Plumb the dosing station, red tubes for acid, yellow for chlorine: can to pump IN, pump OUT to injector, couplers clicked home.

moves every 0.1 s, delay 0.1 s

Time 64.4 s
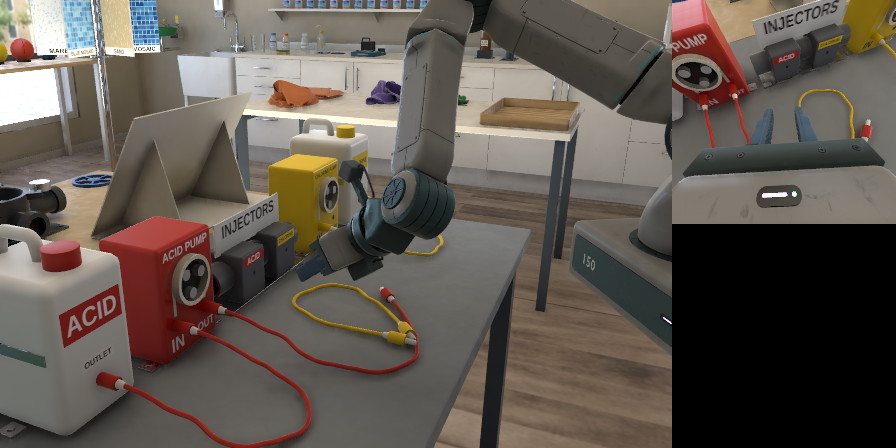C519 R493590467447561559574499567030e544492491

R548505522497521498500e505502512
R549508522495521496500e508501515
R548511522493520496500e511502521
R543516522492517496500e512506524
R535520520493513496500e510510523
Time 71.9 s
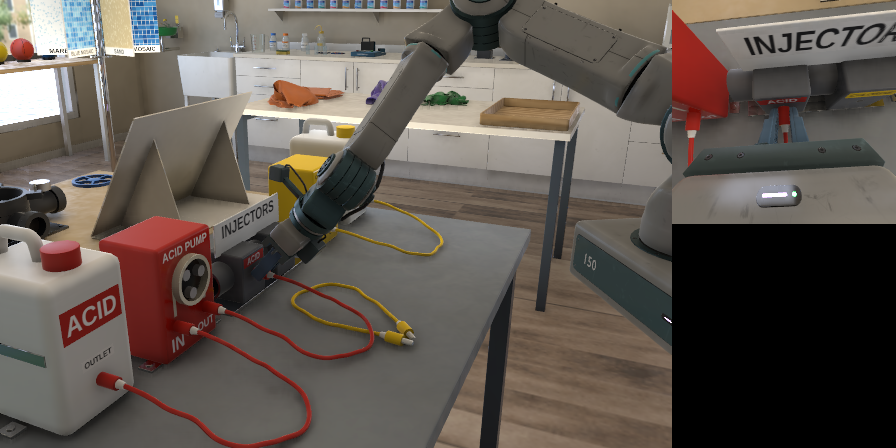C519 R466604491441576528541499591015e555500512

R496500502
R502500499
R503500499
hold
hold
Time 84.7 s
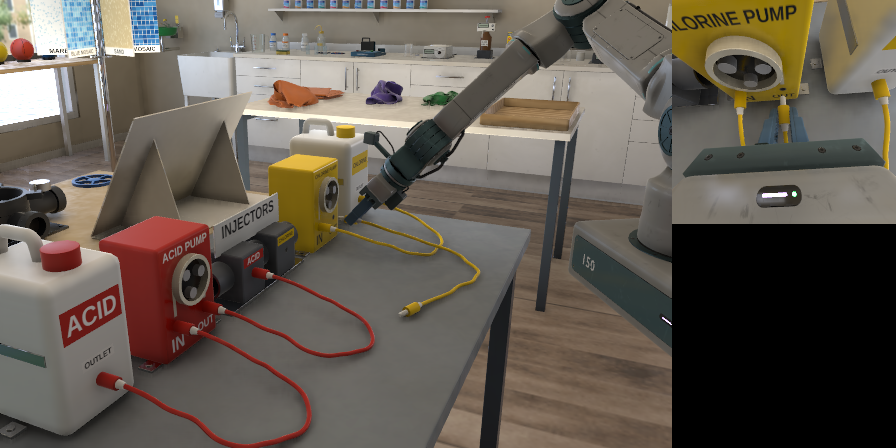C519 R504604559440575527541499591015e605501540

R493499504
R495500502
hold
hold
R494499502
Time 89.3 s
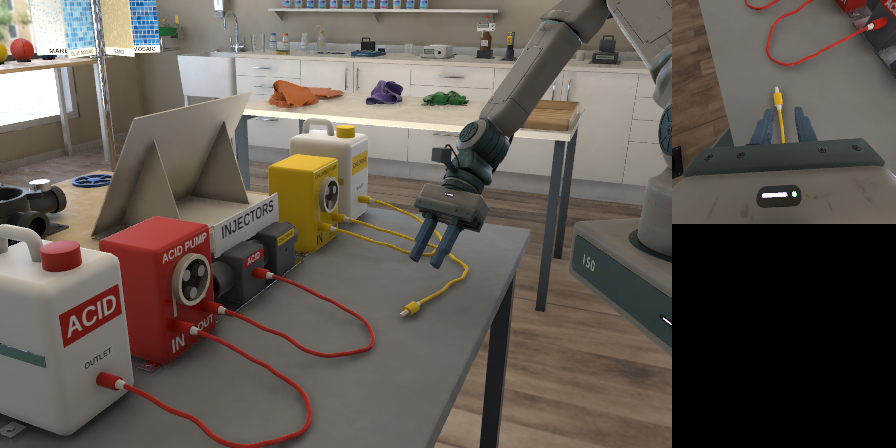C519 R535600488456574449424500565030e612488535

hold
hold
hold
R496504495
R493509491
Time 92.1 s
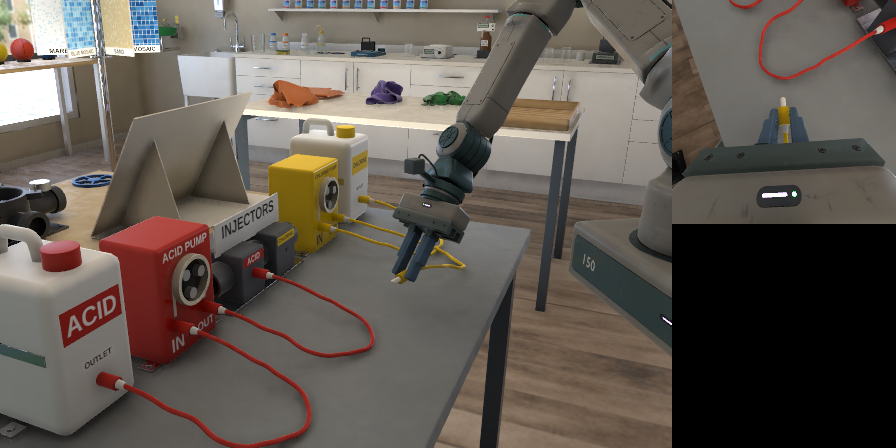C519 R523598483455581462436500576016e597480527

R481488519503519496500
R481493519502520497500
R482495519501520498500
R483497518501521499500
R483499517500520500500
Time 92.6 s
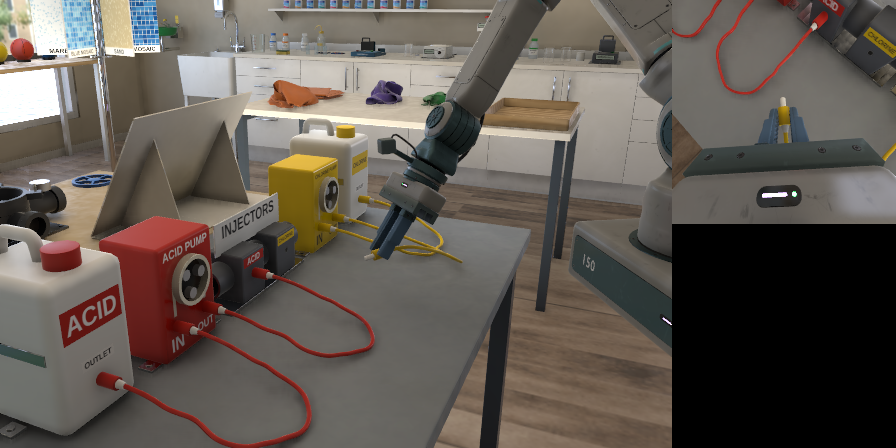C519 R514594493449584481466500594016e593474520

R483501516500520501500e493505502
R483502516500520502500e493509505
R483502515500520503500e493512508
R483503514500520504500
R482505514500520505500
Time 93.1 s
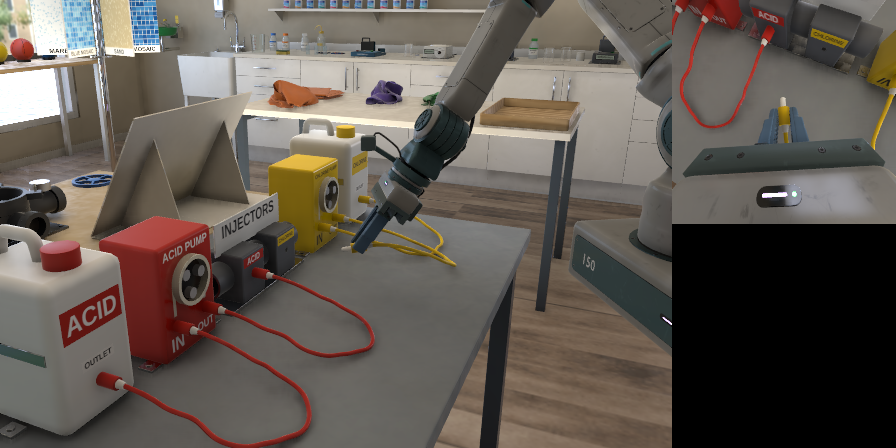C519 R505595500443582500500500600016e589478523

R482506514501520505500
R481507514501520505500
R480509513501519505500
R481510512502517505500
R482510511502514505500
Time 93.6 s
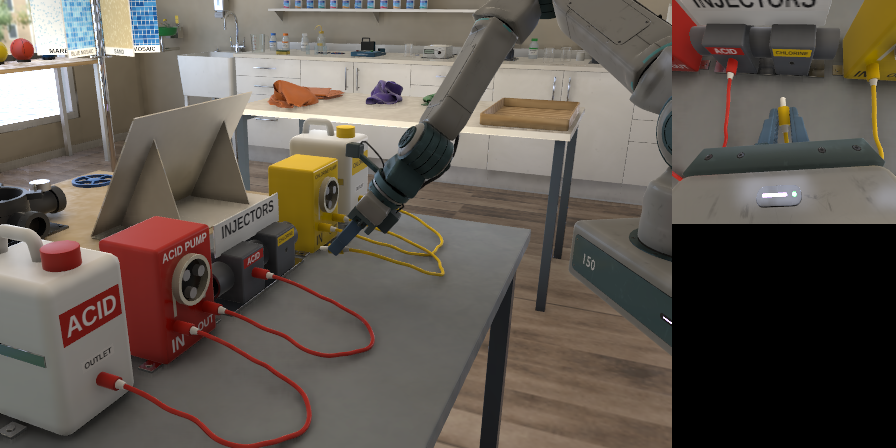C519 R496600507439577521533500595016e582491528

R484510508501510503500
R487509506501505502500
R492506504501502501500
hold
hold
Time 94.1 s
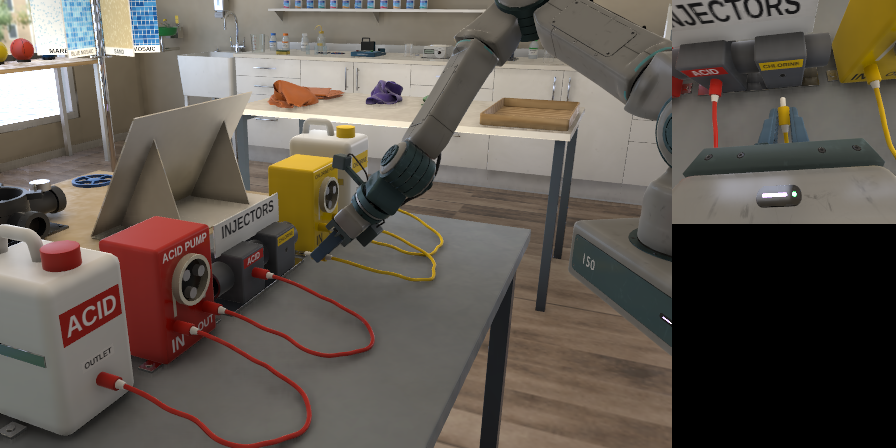C519 R490603510439574528541499591016e577498529

hold
R488500506499500499500
R477500511
R476500511
R485499507
R491499504
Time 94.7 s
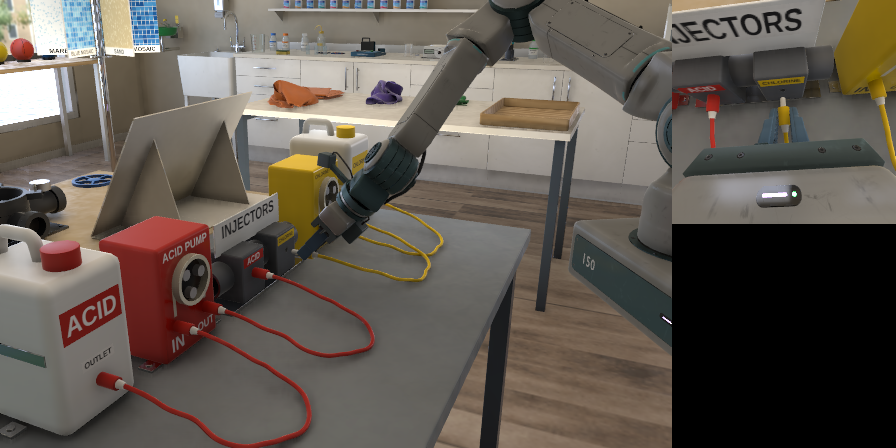C519 R483603513440575528541500591016e574498527

R493499503
R495500502
R498499500500500500500
hold
hold
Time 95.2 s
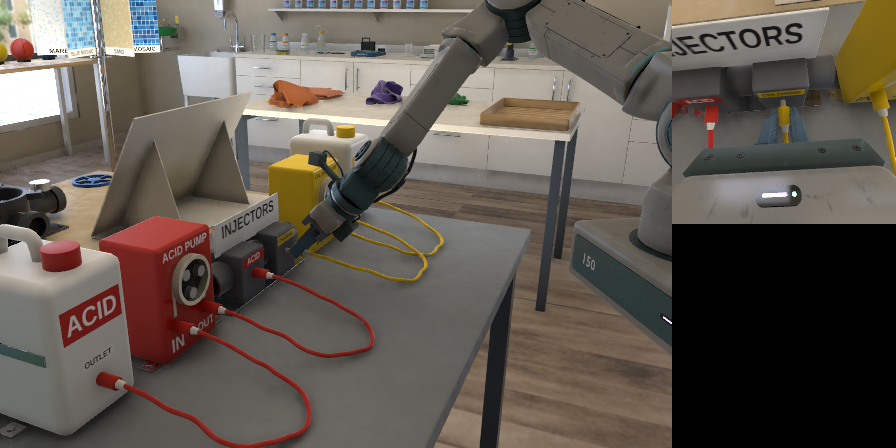C519 R481603515440575528542499591016e573498526

R494500502
R489500504
R485500506
R485500506
hold
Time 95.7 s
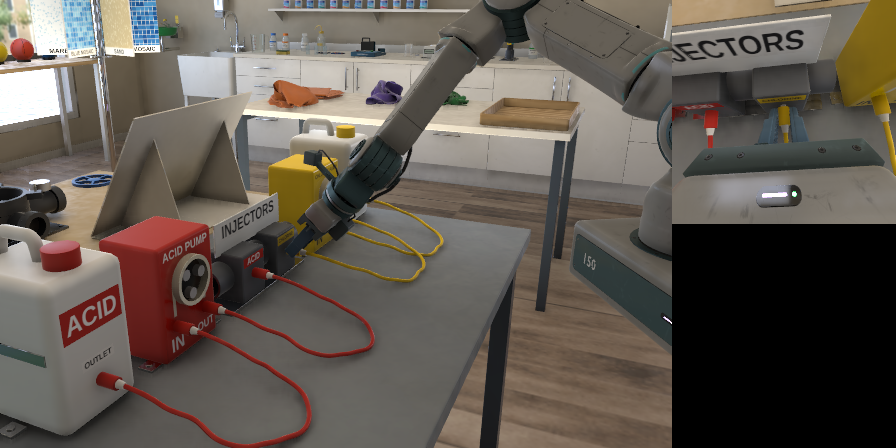C519 R478603516441576528542500591016e570498525

hold
R496499501
R501499499
R502499499
R502499498
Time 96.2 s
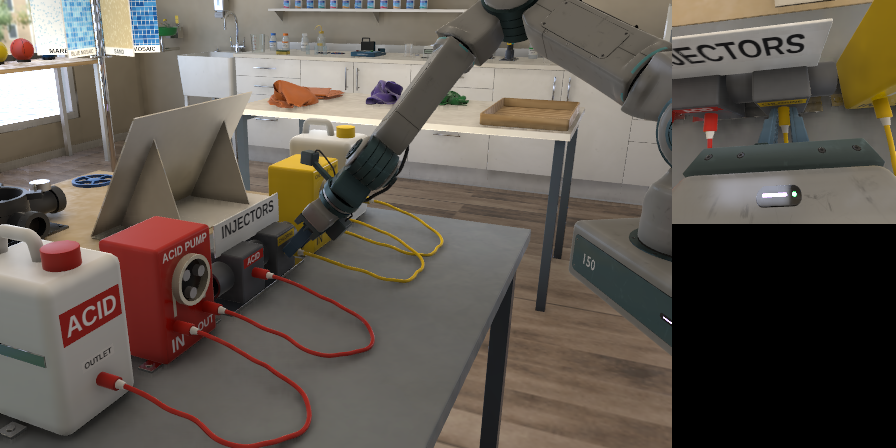C519 R478603516441576528542499591015e571498525

R502499498
hold
hold
R501499498500500500518
R500499499
R499499500
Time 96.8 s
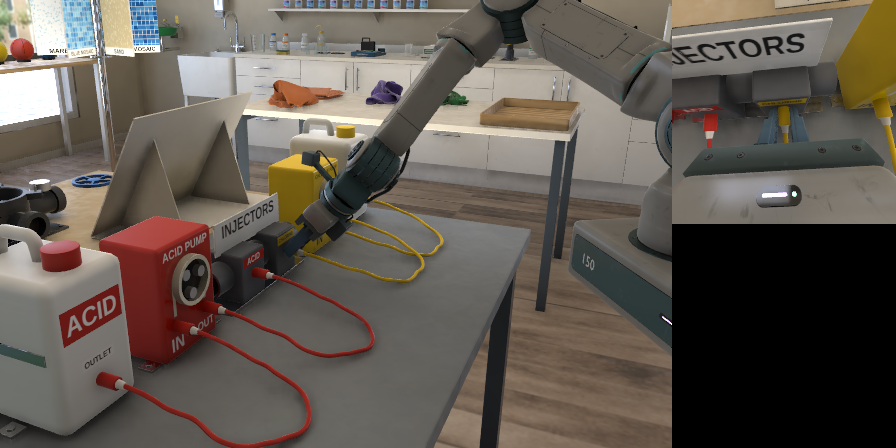C519 R478603516440575528542499591034e571498525

R499499501
R507494497
R517486493
R525478489501500501500
R528472487501500502540
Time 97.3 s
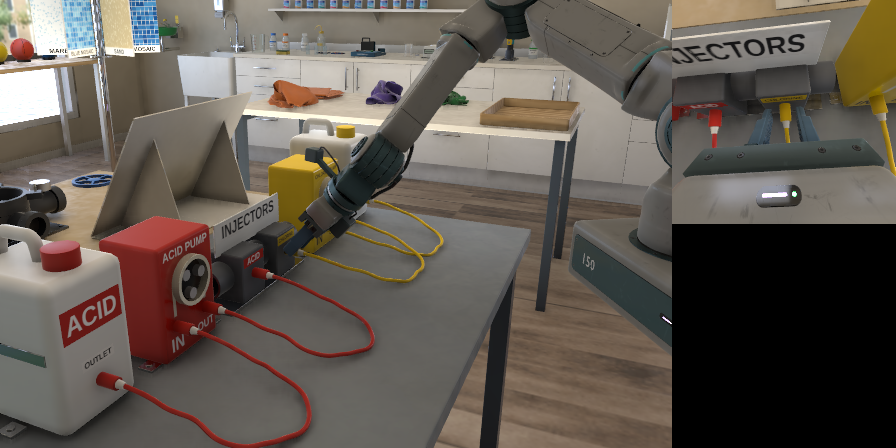C519 R482599514440575528542499591033e575493525

R532468485501499502540
R534465485501499502540
R533467485501500502540e530469492
R528472487501500502540
R521479490500500501540
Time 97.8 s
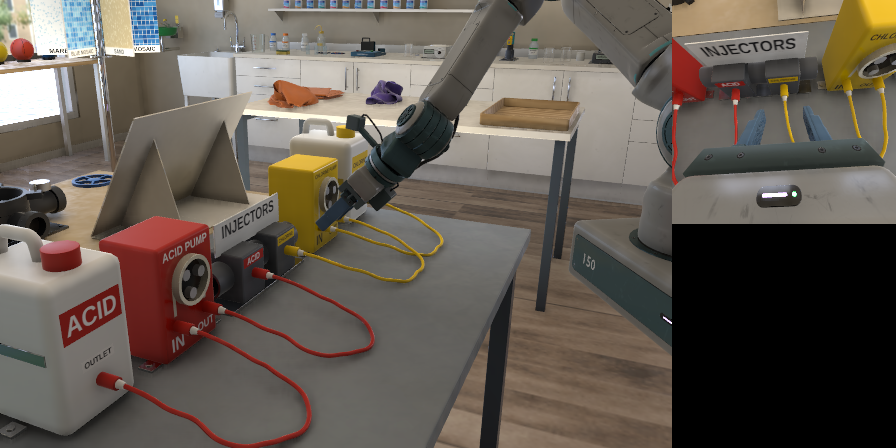C519 R498583507437572529542499591078e589478522

R515484493
R508492496500500500500
hold
hold
R499500500
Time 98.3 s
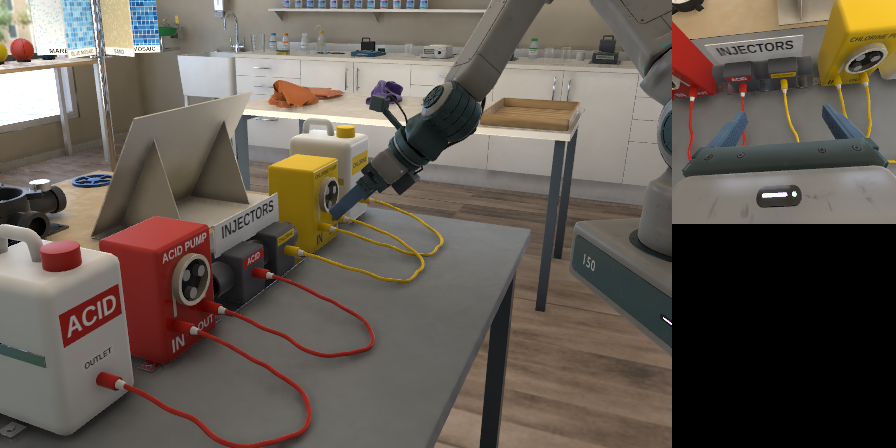C519 R503578504436571530542499591109e593473519

hold
hold
hold
hold
hold
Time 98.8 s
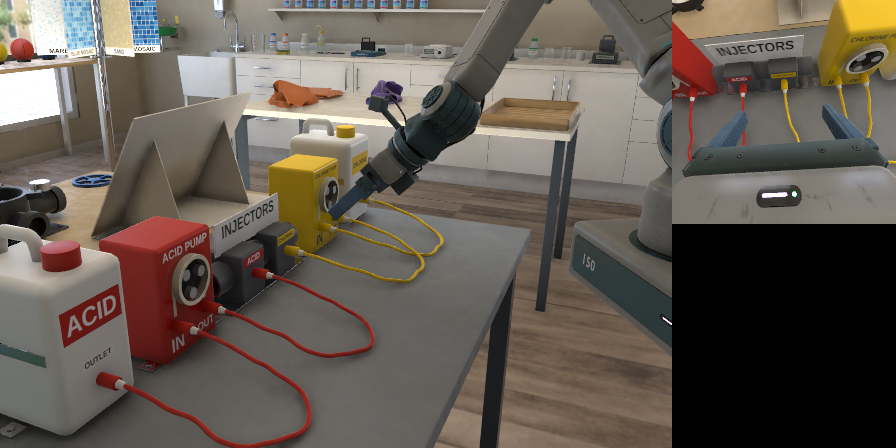C519 R503578504436571529541499591109e593473519

hold
hold
hold
hold
hold
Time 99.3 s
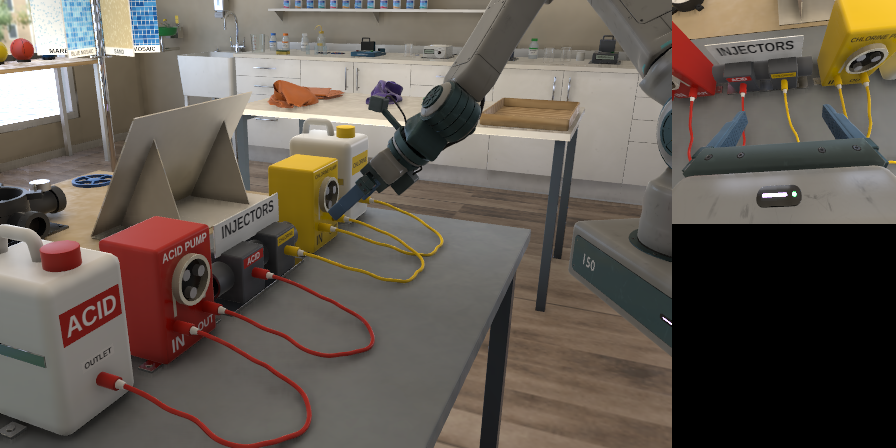C519 R503578504436571529541499591109e593473519

done
